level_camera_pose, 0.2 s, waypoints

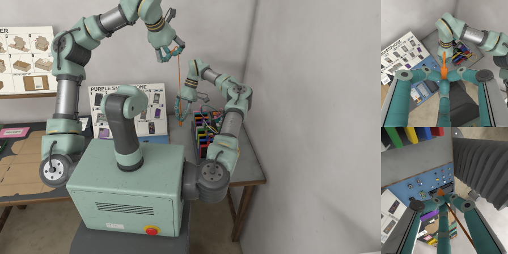R -33 726 902, -28 86 -42, -52 -51 -69, 0, tips 0 -8 146, 9 2 149, -6 1 149. L -64 397 853, 25 87 43, 97 -25 -6, 8, tips 0 14 133, 13 -8 133, -6 -4 129. Base. Camera 1002, 1 66 75, 100 -2 0
R492681476472586458448449431000t500500500i500500500m500500500 L484599463525587543597475494008t500500500i500500500m500500500 B500500500

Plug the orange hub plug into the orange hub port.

R492681476473587459447451431000t500509496i484494490m518492489 L484599463525587543597475494000t500495497i494506496m501500500
